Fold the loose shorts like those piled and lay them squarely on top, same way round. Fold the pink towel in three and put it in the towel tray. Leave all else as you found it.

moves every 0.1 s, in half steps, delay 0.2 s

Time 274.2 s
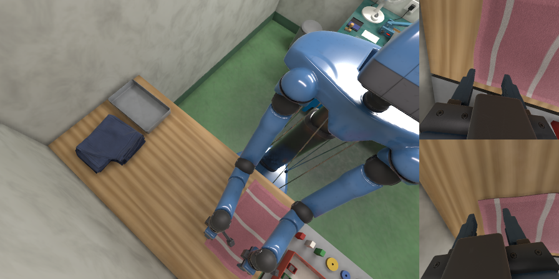C569 R522764234492597478563522575052e563743309 L559764203487598484563521575053e625741255

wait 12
R500502500 L500502500
R500514500e500516500 L500514500e500516500
R501532502e500534500 L500532500e500534500
R500546500e501544502 L500546500e501544502
R499550498e501544502 L500550500e503544503
R500548500e501544502 L500548500e501544502
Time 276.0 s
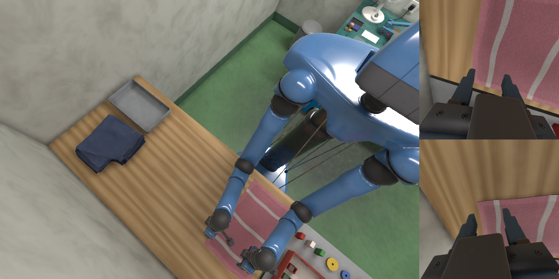C569 R522768234492597478563522575052e563746309 L559768203487598484563521575053e625744255

R501540502e500542500 L500542500e500542500
R501528502e497538497 L501528502e497538497
R500512500e497524497 L501512502e496524498
R500502500
hold
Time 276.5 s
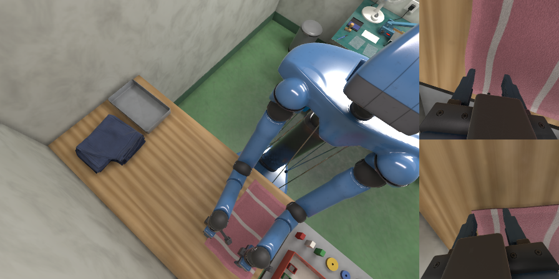C569 R522780234492597478563521575052e563758309 L559780203487598484563521575053e626756255

hold
hold
R503506472505500496500 L501506470505500496500
R504510445509500492500 L504510442509500492500
R504510436511500491500 L505512434511500491500
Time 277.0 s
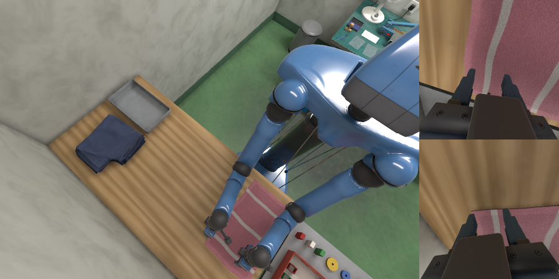C569 R522780234492597478563522575052e563759309 L559780204486598484563521575053e625757255

R505512441512500493500 L504514439509500492497
R505510449511500494500 L503512448509500492500
R504510458509500492500 L503510456509500492497
R503512466509500492500 L503512463509500492500
R503516472509500492500 L504516471509500492500
